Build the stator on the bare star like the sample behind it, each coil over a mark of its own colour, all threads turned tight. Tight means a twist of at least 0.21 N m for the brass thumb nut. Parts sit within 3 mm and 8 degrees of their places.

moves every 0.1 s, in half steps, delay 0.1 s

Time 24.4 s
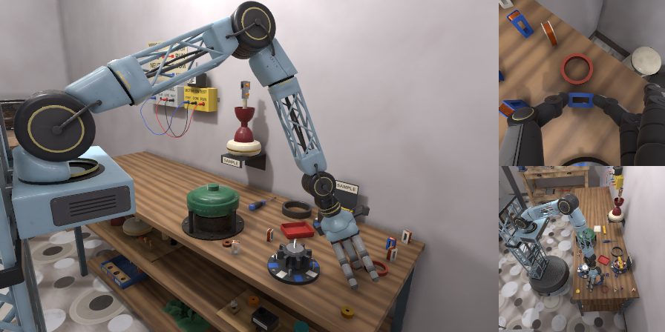C517 R586637451550587496493499400040t500465675i530611668m500528678r470611668e497476460

R465500467502452501500t500514497i500495503m500480494r500495503e535470374
R468504464504452501500i500496502r500496502e534480370
R468512464504452501500t500513497i500499500r500499500e534492364
R472516469504458501500i500498501m500481494r500498501e532502371
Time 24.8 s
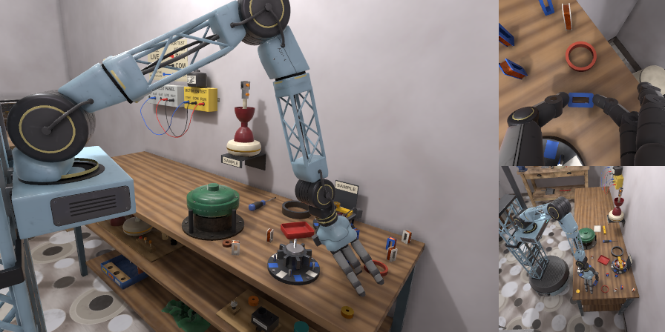C517 R580637444549586512526499403040t500465676i530604673m500529678r470604673e504470438

R478518478502468501500t500512497i500496502m500482494r500496502e526510393
R486520487501480503500e520514431
R494520494i500496502r500496502e514516467
Ri500497501r500496502e509514486
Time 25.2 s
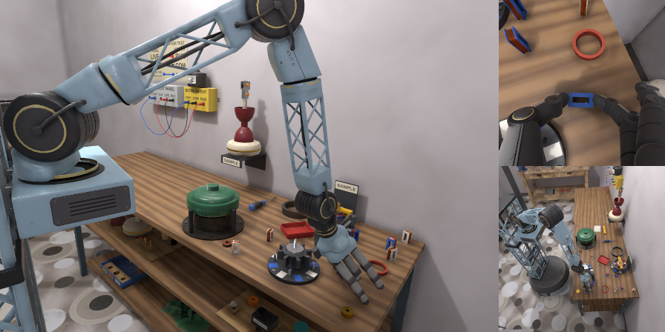C517 R576640441545587521545499411040t500465676i530600674m500529678r470602673e508471419

R500514500i500497501m500483495
hold
Ri500497501
hold
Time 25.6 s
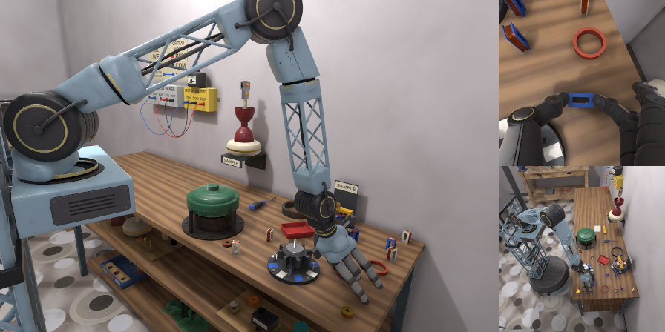C517 R576641441545587520545497411040t500465676i530597675m500529678r470602673e508471422

Rt500507498i500499500m500489497r500497502
Rt500502500i500501500m500497500r500499500
R499508497t500499500i500502499m500501500r500500499
Rr500499500
Rt500499500m500500499r500499501
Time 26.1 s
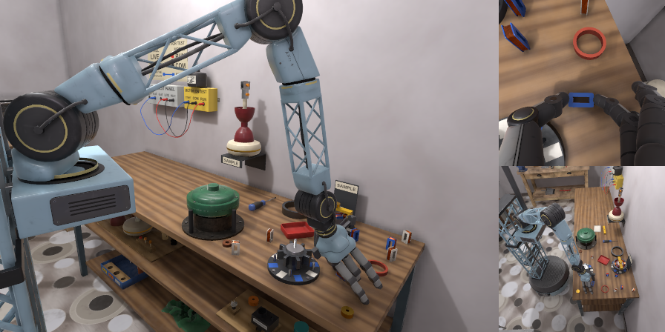C517 R576641441545587520545497411043t500465676i530596676m500531679r470603672e508471422

Rt500498500
R499500496t500496500m500503500
R501482496506502502500t500491500i500511494m500509500r500506497
R501466496502510505500t500502500i500528482m500498500r500522484
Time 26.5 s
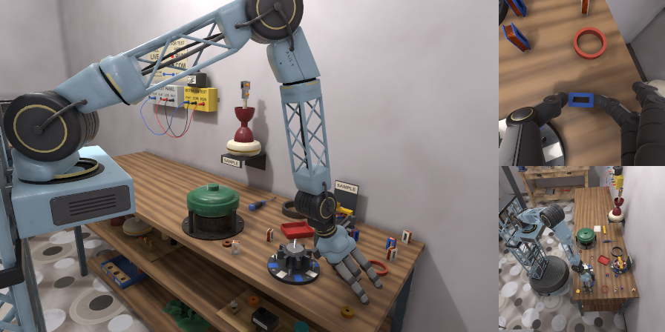C517 R576641441545587520545498411046t500463676i530597675m500532678r470603672e508471421

R503464499497528516500
R506474502493544527500t500505500m500495500
R507482504493550533500t500505500m500497500
R508484501493552533500t500505500
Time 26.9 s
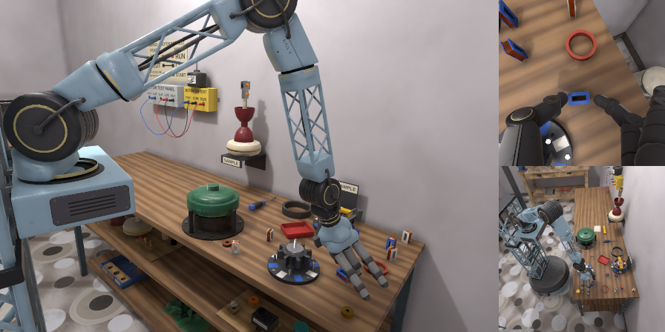C517 R576635440539591512529500404045t500463676i530623658m500531678r470623658e505466423

R507482498495554534500t500506499m500491498r500499501
R508486501498554535500t500500501m500499500r500501500e508516509
R510490497503552535500t500501500m500502500e517526489
R510494495505552535500m500504501e522534478
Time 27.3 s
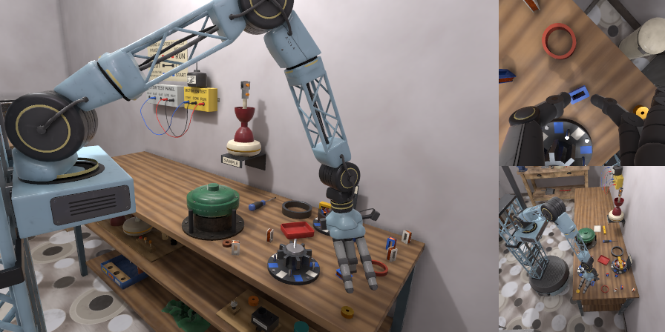C517 R577632440519598499493501400035t500468676i530624657m500526677r470625657e504466427

R507498498507552534500r500499501e527540471
R508500496510552533500
R507504492515552530500
R507506492520552528500
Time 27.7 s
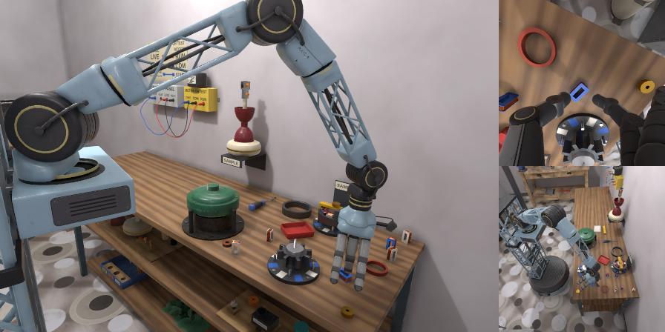C517 R578631439495600502457500410039t500468676i530624657m500530678r470624658e509473422

R504510493523552527500
R505510491523552525500
R506512489526552524500
R503512491527548520500
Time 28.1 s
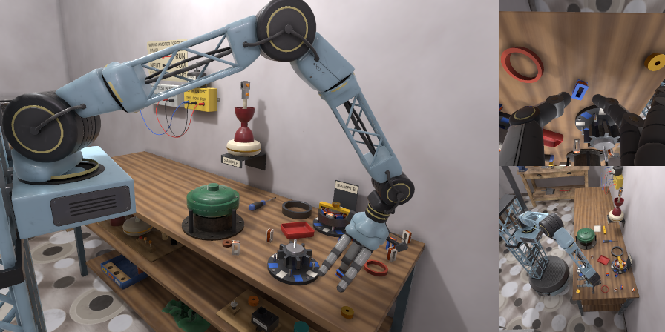C517 R579633437481596521427500431038t500468676i530624657m500530678r470624657e514482411

R501510490523538514500
R499506496516526510500
R500502500509514505500
hold
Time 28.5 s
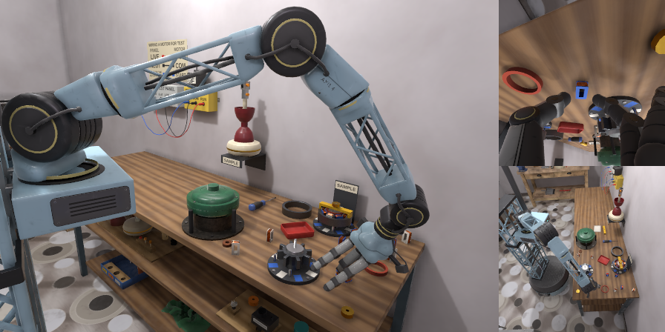C517 R579634436478589540411500454038t500468676i530624657m500530678r470624657e517488399

hold
hold
hold
R496510499499504497500
R494520500499506497500e502506488
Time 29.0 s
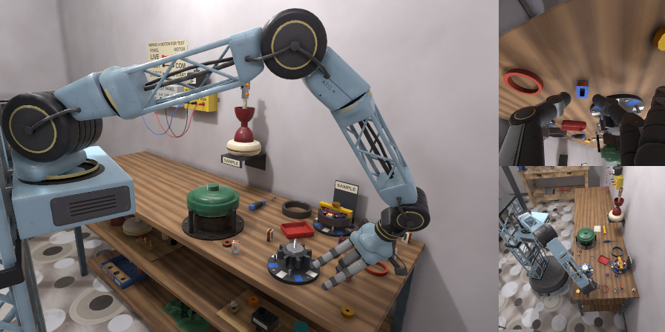C517 R579635436479588542410500456038t500468676i530624657m500530678r470624657e517488397

R494530500500506500500e506518489
R496534499t500501500m500498500e508526494
R498528499t500505500m500495500
R500518500t500508500m500491500
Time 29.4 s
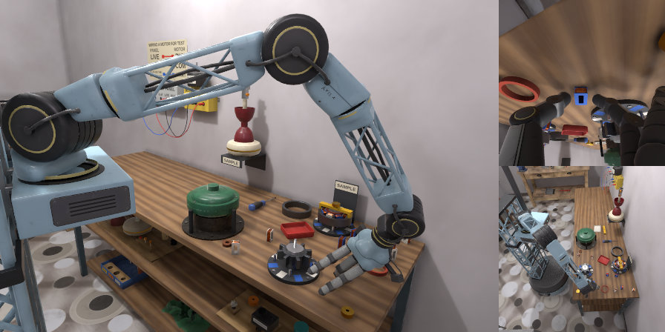C517 R579640436480588543409500459038t500468676i530624657m500529678r470624657e518491396

Rt500506500m500495500
Rt500505500m500495500
Rt500505500m500496500
Rt500505500m500497500
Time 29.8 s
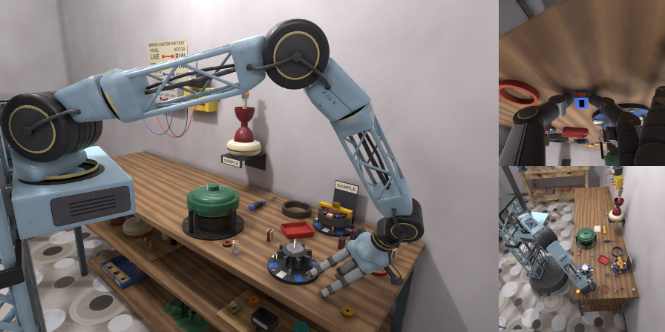C517 R579641436481588543409501459027t500472676i530624657m500523678r470624657e518492396

Rt500506500m500499500
R494504498t500506498m500492497
R491490501495498502500t500514495i500497503m500479492r500497503
R488468504492494499500t500521491i500492506m500469485r500492506
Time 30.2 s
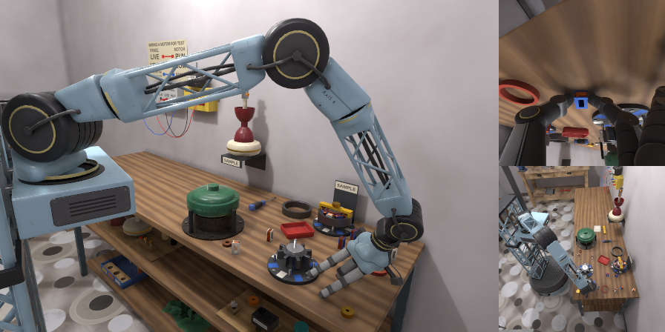C517 R579641436482588543409501459022t500474676i530624657m500520678r470624657e518492395

R476442513482488492500t500518493i500491507m500472487r500491508e474422538
R465424515472482484500t500513496i500492506m500480492r500492506e459392564
R455422520467480480500i500492506r500492506
R451430525465480479500t500514495i500492505m500477490r500492505
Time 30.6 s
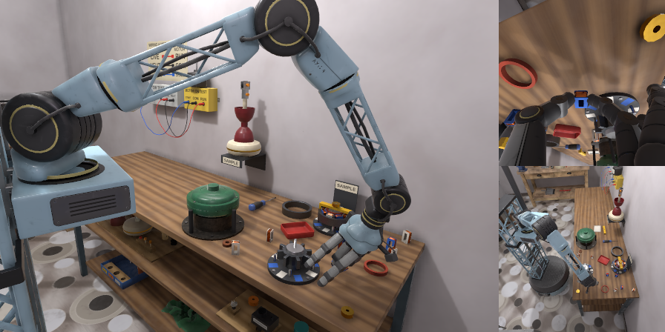C517 R574630438485595529413501451020t500475675i530614665m500519678r470614666e513479402

R451438525467480478500t500515495i500492505m500476490r500492505
R452444524469480479500i500492505r500492505
R454448522473480480500i500492505m500477490r500492505
R454452522472480482500t500514495i500492504m500478491
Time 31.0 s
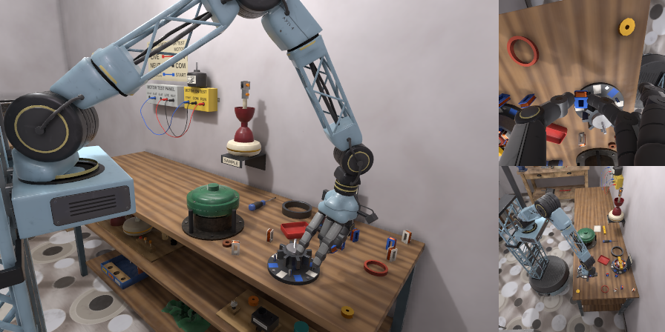C517 R564618443498600507421503439020t500475676i530604672m500519678r470604672e500458423

R457456521476480483500
R459464522478482484500
R462470519480482485500i500497501
R461474521481482483500i500497501
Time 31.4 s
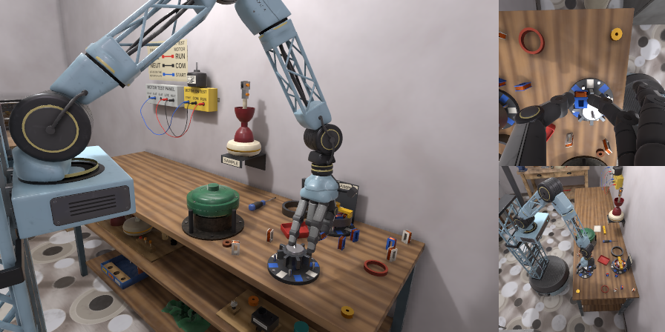C517 R556610447510599493430502429020t500475676i530597675m500519678r470600675e486447440

R463478521482484483500
R464488519484486484500
R467496516486488485500
R467498516488488485500
